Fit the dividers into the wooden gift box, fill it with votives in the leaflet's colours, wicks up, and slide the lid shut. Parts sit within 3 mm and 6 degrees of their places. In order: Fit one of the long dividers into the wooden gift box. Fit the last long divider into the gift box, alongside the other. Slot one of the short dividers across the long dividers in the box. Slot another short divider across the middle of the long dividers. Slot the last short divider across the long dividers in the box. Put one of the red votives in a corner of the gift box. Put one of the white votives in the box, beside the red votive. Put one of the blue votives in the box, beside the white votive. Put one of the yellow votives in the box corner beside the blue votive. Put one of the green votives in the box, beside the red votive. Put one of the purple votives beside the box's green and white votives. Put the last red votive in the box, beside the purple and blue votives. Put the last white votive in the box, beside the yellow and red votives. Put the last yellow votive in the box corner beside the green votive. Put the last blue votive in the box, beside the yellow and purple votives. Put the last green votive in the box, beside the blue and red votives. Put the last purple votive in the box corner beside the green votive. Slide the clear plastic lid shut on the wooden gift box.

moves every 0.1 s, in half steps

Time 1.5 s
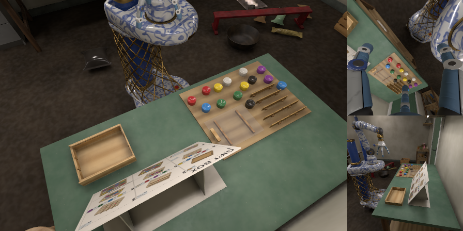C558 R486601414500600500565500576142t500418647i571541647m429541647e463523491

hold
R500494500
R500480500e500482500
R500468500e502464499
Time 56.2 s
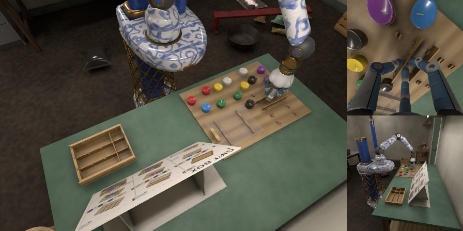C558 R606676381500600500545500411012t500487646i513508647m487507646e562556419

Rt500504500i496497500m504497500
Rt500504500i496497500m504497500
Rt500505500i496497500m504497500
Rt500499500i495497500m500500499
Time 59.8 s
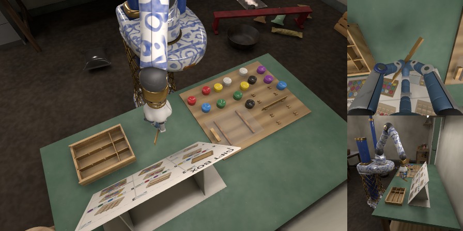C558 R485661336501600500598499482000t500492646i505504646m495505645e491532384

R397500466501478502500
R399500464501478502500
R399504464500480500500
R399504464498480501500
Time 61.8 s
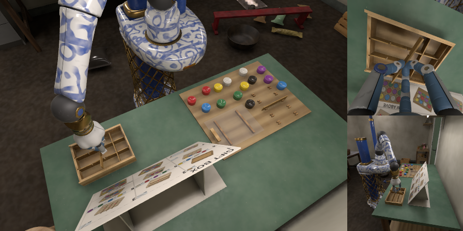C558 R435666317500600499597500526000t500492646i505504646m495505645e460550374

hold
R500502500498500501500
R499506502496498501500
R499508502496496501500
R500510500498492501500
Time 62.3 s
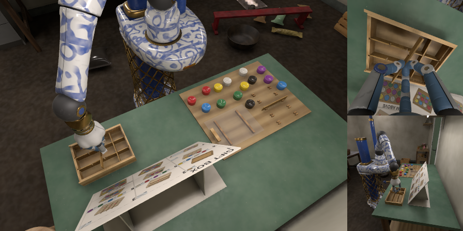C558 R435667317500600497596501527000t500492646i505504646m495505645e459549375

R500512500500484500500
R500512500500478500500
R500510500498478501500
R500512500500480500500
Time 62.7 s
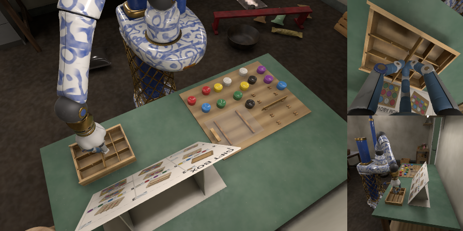C558 R435669317500600497591501540000t500492646i505504646m495505645e457551375

R500514500500488500500
R500516500
R501516502
R500518500
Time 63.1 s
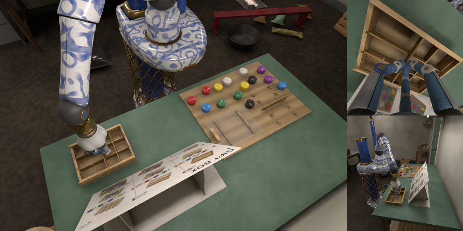C558 R435673317500600497589501545000t500492646i505504646m495505645e456553374

R500520500
R500518500
hold
hold
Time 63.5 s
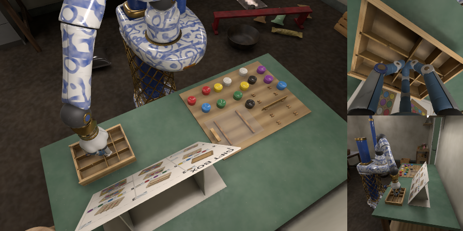C558 R435676317500600497589501545000t500492646i505504646m495505645e456555373

hold
R500500500
Rt500520488i478486482m522486483
Rt500507496i492495495m508495495
Rt500499500i501500500m499500500
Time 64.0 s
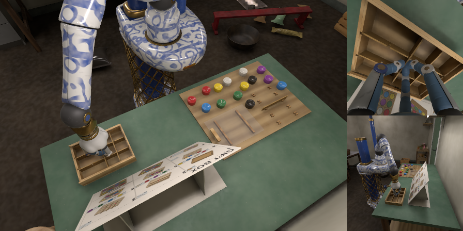C558 R435676317500600497589501545000t500491646i505505646m494505645e456555373

Rt500499500i501500500m499501500
Rt500499500i501501500m499501500
Rt500499499i501501499m498501499
Rt500497499i503501499m497501499
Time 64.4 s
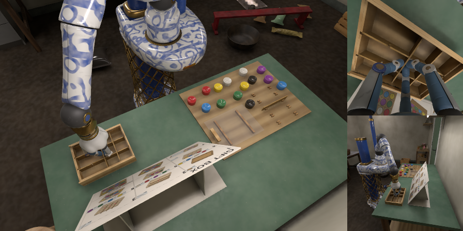C558 R435676317500600497589501545005t500488646i507506646m492506645e456555373

Rt500496499m498501499
Rt500497500i503501500m499500500
Rt500499500i503501501
Rt500501500
R502496501i503501501
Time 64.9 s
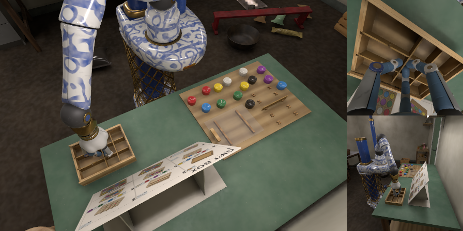C558 R435676317500600497589501545008t500485646i508507645m491507645e456555373

R503492503i504501501
R502482501i503501501
R504474501i502501501m499501501
R516464506500506500500t500499500m498501501
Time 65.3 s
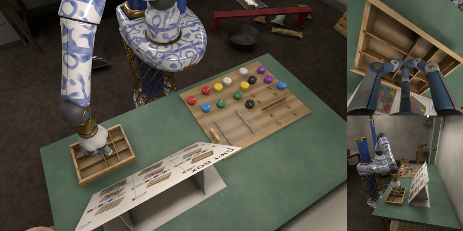C558 R436673318500600497589502545010t500486646i511508646m490507645e457552374

R534458509500514500500i501500500m497501501
R563464518502520499500t500499501i501500500
R590476525501522498500m498500501e562456508
R601484528499524498500
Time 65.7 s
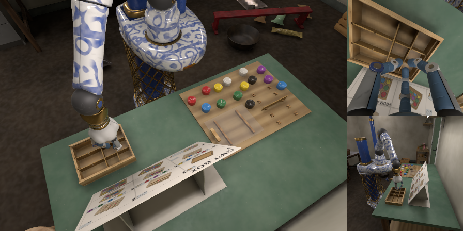C558 R448666322500600497594501533013t500485647i512508646m488508646e466543377

R604486529500526500500i501500500
R604490529502526499500
R606492529501524498500
R604494529501524498500
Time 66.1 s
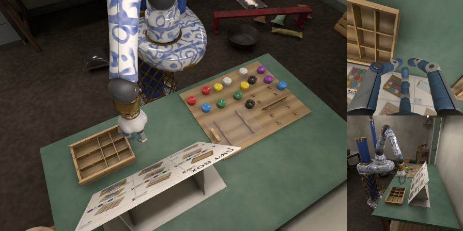C558 R471663328499600497599501515014t500485647i513508646m487508647e480536380

R604494529502524499500
R604494529502524499500
R606496529499524498500
R604498529499526498500
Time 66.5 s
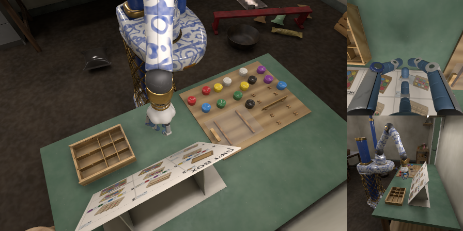C558 R493662335499600497600501496014t500485647i513508646m487508647e495532383

R604496529501526498500
R604496529501524498500
R604498529501524498500
R606498529500524500500e571500526
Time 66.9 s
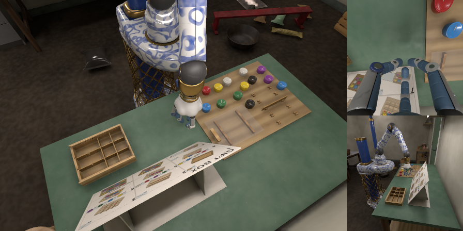C558 R515662342500600498597500478014t500485647i513508646m487508647e508531388

R604498529500524500500e570504528
R604498529501524498500e564506528
R604500529501524498500e559508527
R606500529499524498500
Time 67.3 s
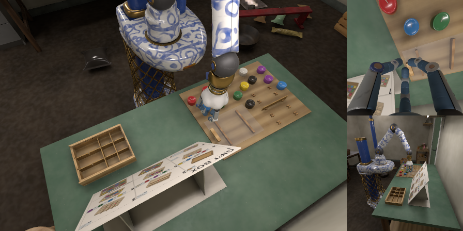C558 R537662349499600499592500460014t500485647i513508646m487508647e523532394

R604500531499526498500
R604498529499526498500
R604498529499524498500
R606500529499524498500
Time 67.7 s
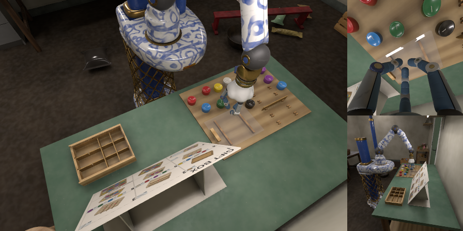C558 R560661356499600499583500444014t500485647i513508646m487508647e535535401

R604500529501524498500
R604500529501524498500
R604502529499524498500
R606502531499524498500
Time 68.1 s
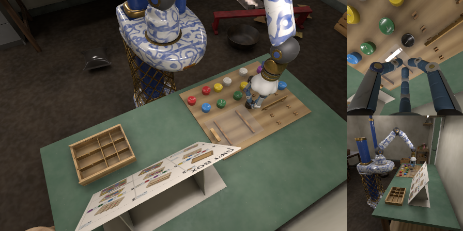C558 R582662363499600499571500429014t500485647i513508646m487508647e546541408

R604502529499526498500
R595504528499526498500
R586506526499524498500e543542528
R570506520499524498500
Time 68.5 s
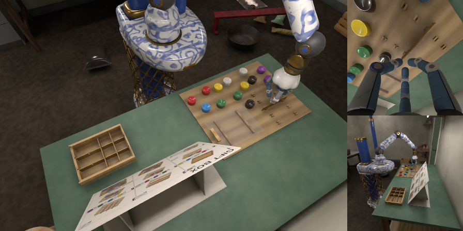C558 R602663369499600500556500417014t500485647i513508646m487508647e556550414

R552506515499522498500
R531506508499518498500
R516506506499512498500
R507504502
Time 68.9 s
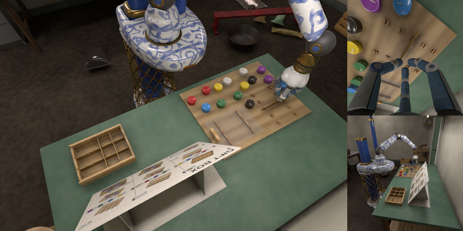C558 R610664372499600500544500410014t500485647i513508646m487508647e560555416

hold
hold
R500498500
hold
hold
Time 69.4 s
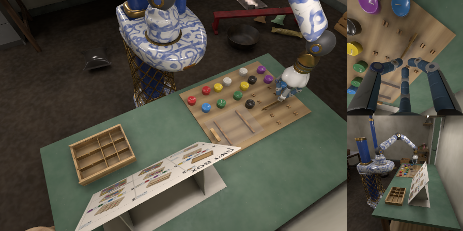C558 R611664372500600500544500410014t500485647i513508646m487508647e560555416

hold
R499500498
hold
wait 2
R499518504t500497500i503501500m497501500
